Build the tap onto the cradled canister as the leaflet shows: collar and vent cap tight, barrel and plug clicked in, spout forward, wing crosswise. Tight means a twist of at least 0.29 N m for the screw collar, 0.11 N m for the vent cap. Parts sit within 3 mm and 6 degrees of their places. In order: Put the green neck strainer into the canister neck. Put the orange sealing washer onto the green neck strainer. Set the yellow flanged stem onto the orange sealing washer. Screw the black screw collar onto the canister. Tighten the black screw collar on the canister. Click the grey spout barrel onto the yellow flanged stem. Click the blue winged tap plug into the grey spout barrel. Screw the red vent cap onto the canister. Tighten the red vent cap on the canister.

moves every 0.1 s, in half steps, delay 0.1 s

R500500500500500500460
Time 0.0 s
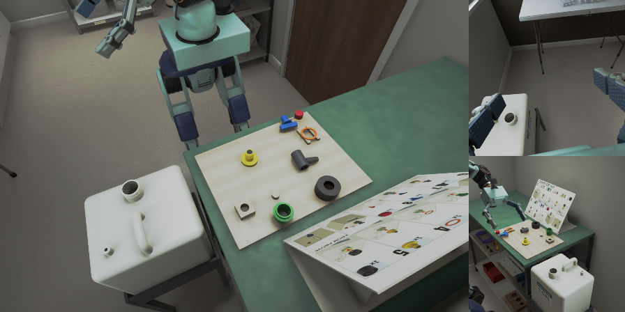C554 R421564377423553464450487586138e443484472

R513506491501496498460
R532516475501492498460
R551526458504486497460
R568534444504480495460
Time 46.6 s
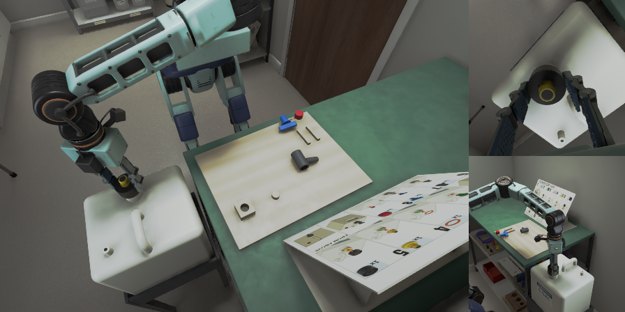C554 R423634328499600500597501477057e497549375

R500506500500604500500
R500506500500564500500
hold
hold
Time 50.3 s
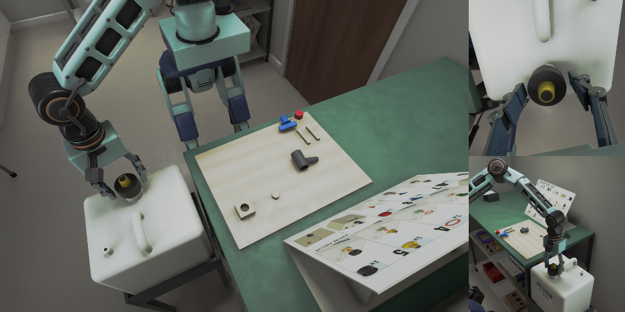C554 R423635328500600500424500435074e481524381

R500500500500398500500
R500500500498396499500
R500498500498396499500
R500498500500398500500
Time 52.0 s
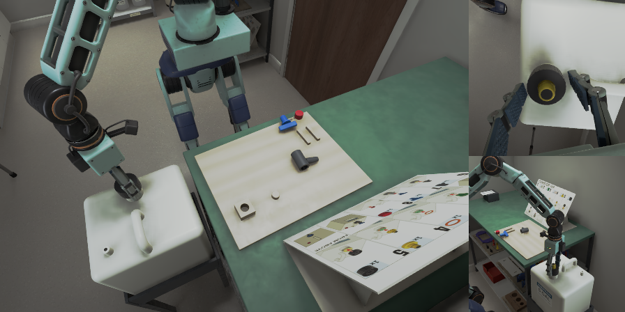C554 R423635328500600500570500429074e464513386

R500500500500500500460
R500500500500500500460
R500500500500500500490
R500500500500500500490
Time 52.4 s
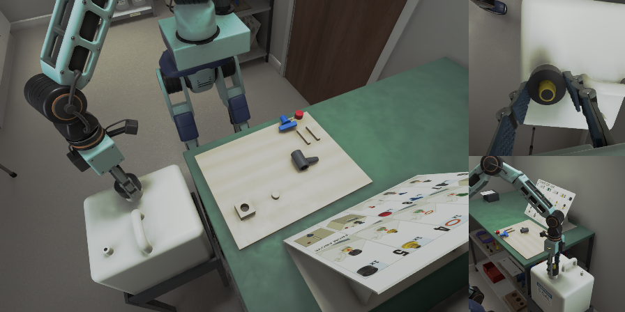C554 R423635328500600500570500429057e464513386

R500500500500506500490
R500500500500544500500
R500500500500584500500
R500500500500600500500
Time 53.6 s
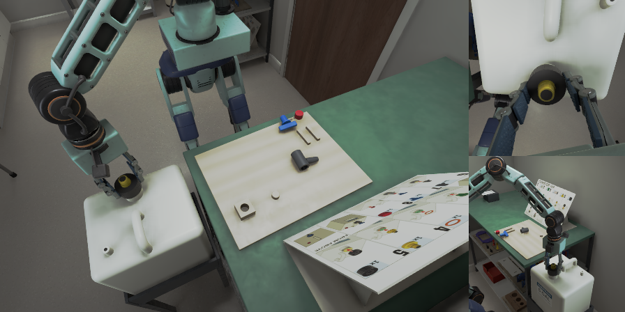C554 R423635329500600500421500439056e478521382

R501502498501604498500
R501502498501604498500
R499502497500604500500
R499502497500604500500
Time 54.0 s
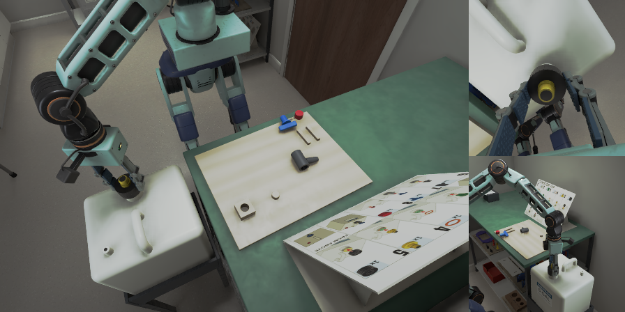C554 R423635329500600500401500514056e484526380

R498502499500604500500
R498502499500602500500
R498502499500604500500
R498502499500604500500
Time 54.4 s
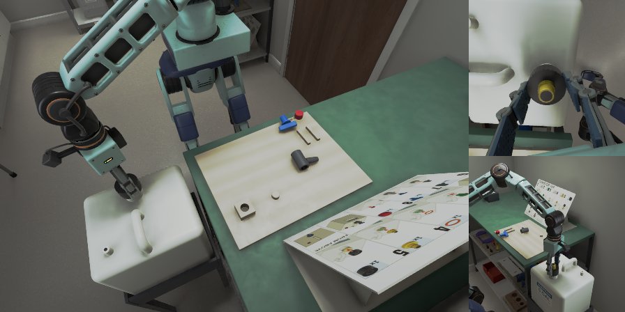C554 R423635329500600500440500580056e488532378

R498502499500604500500
R498502499500604500500e517532492
R497502501500602500500
R497502501500604500500
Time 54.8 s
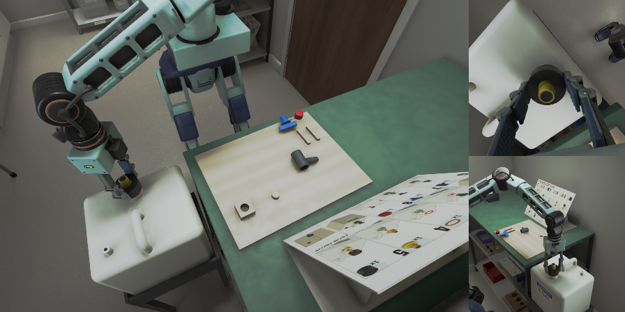C554 R423635328500600500515500599056e492538377

R499502502502602501500
R499502502502604501500
R499504502502602501500
R499504502500602500500
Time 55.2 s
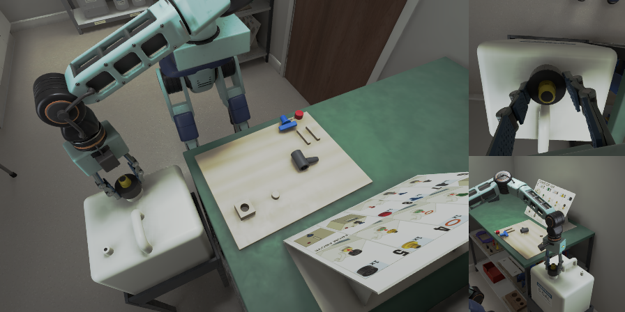C554 R423635328500600500581500559056e494543376

R499504502500602500500e509526495
R499504502503604499500
R499504502503604499500
R501504503500602500500
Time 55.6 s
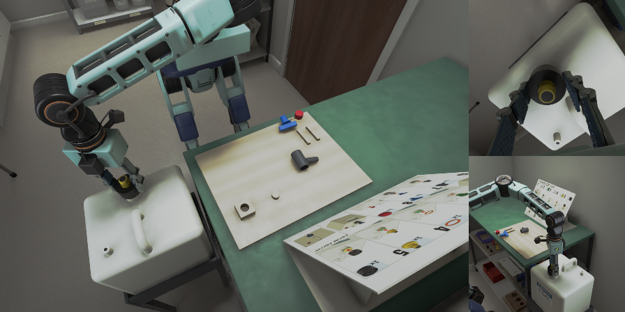C554 R423635328500600500599500484056e496548375

R501504503500598500500e506522496
R501504503500560500500
R501502503501520498500
hold
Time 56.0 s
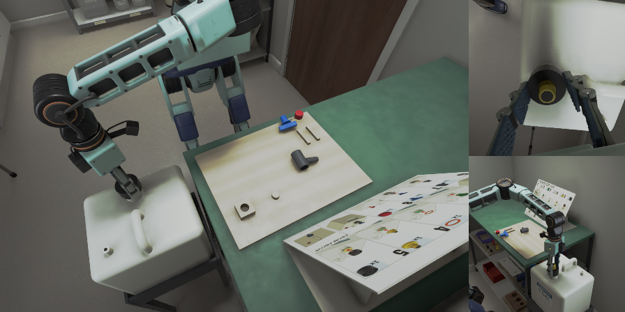C554 R423635328500600500569500428056e497551374

hold
R501502503500500500517
hold
hold
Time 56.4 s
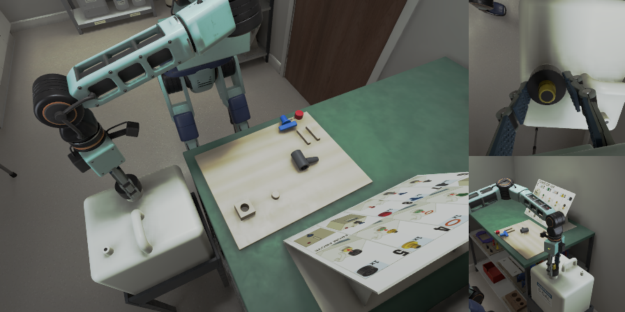C554 R423635328500600500568500426057e497551374

hold
R500500500500492500500
R500500500500456500500
R500500500500418500500
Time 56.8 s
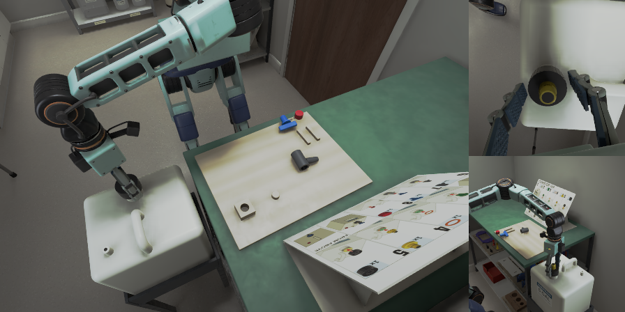C554 R423636329500600500569500428074e497551374

R500500500500402500500
R500500500500398500500
R500500500500398500500e495486502
R501500498500398500500
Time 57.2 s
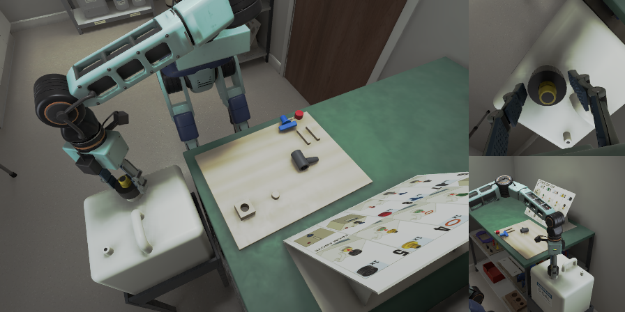C554 R423636329500600500599500489074e496547375

R500500500500400500500
R500500500500400500500
R498498499500400500500
R500500500500398500500e494484504
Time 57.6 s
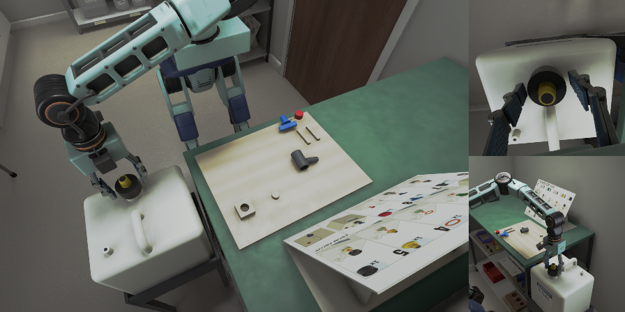C554 R423636328500600500579500561074e494543376

R500500500500398500500
R502500501500398500500
R500498500498400499500
R500500500498398499500
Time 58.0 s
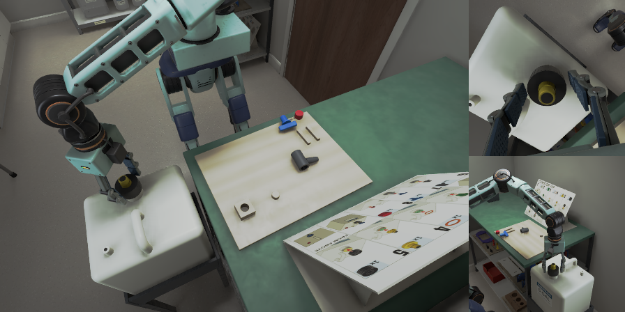C554 R423636328500600500513500599074e492538377

R500500500499398502500
R500500500499400502500
R500498500500400500500
R498498499500400500500
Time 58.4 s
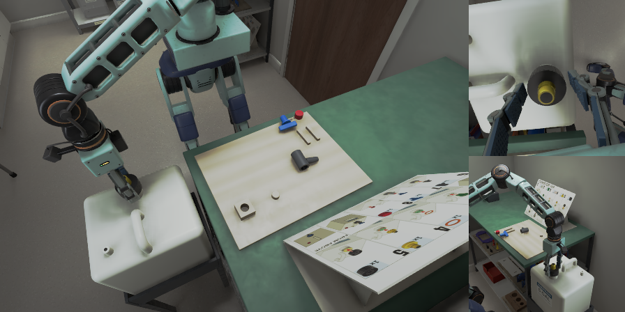C554 R423636329500600500439500579074e488532378

R500500500500398500500e482480505
R500500500500398500500
R500500500500400500500
R500498500498398499500
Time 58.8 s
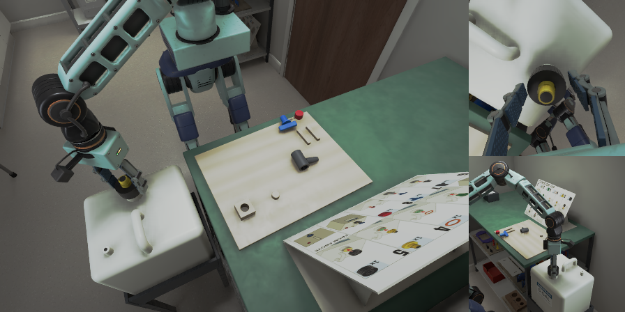C554 R423636329500600500401500515074e484527379

R500498500498398499500
R500500500500398500500
R500500500500398500500
R500500500500404500500
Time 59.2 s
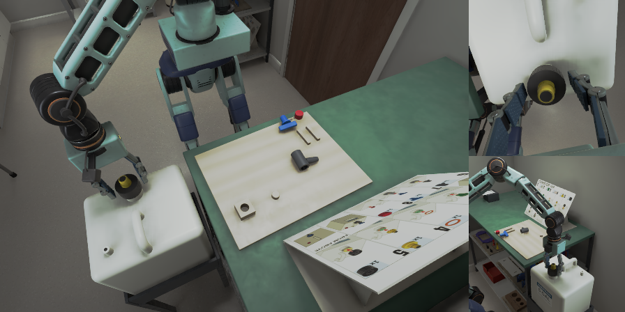C554 R423636329500600500419500441074e478522381

R498498499500442500500
R501500498500480500500
hold
hold
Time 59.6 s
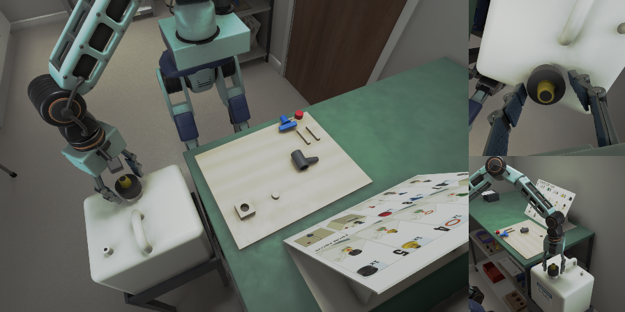C554 R423636328500600500454500411074e474519382

R501500503
R501500503500500500460
R502500501500500500460
R500500500500500500460
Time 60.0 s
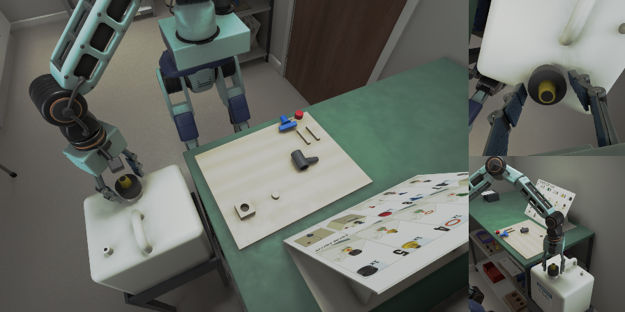C554 R423636329500600500454500411073e475519383

R500500500500500500460
R499500502500500500460
R499500502500500500490
R499500502500508500490
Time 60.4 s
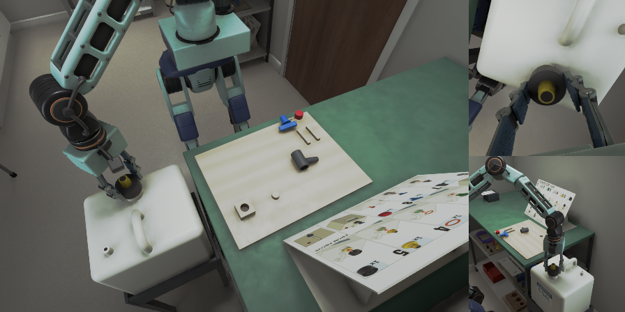C554 R423636329500600500454500411057e475519383

R499500502500544500490
R501500503500580500500
R501500503500598500500
R502500501500602500500
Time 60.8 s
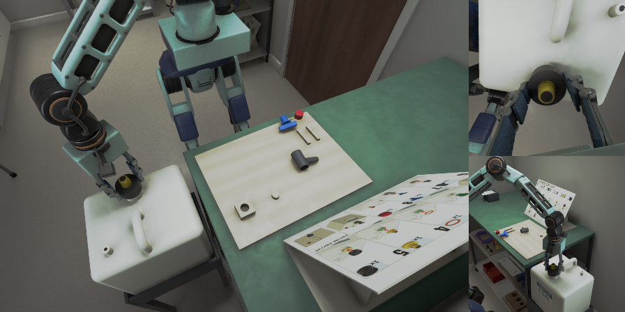C554 R423636329500600500429500430057e477521382

R500502500503600499500
R500502500503602499500
R500502500501600498500
R502502501500598500500e526528492
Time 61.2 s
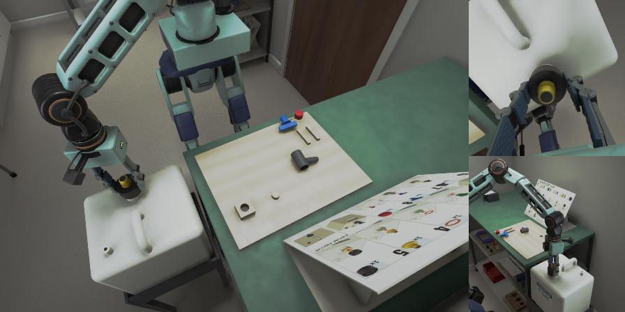C554 R423636329500600500400500500057e483526380

R502502501500602500500
R502502501500600500500
R502502501501600498500
R500502500501602498500
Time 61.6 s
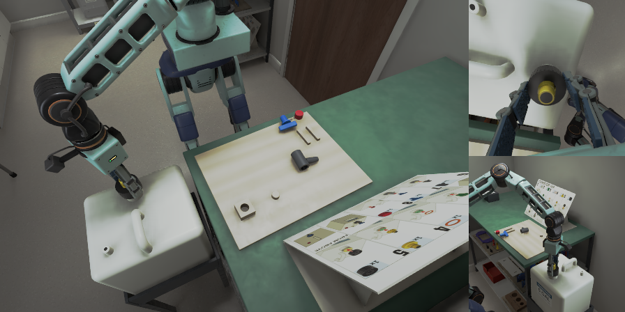C554 R423636329499600500427500568057e488532378

R502502501500598500500
R502502501500598500500
R502502501500600500500e517530492
R500502500500602500500
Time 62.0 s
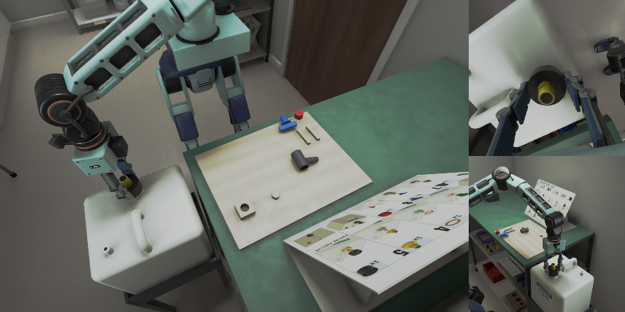C554 R423636329499600500495500600057e491537377

R500502500500600500500
R500502500500600500500
R502502501500600500500
R500502500500594500500
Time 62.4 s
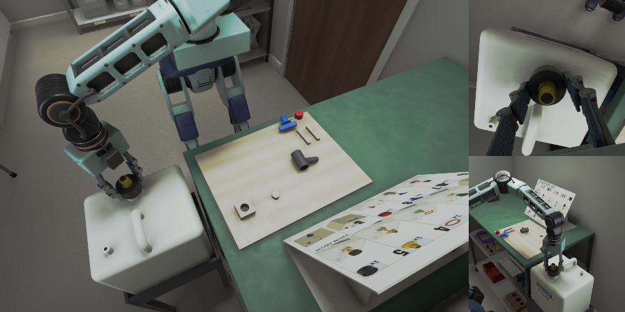C554 R423636329499600500566500576057e494542376

R498502499500564500500
R497502501500524500500
hold
hold
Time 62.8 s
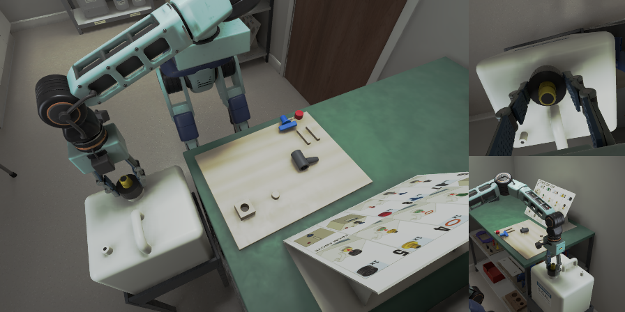C554 R424636329500600500591500541057e495544376

R497502501500504500519
hold
hold
hold
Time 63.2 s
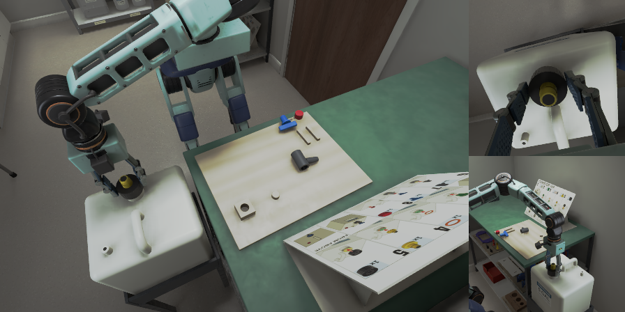C554 R423636329500600500592500540068e495544375

hold
hold
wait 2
R500474500e505494504
R502446501500498500500
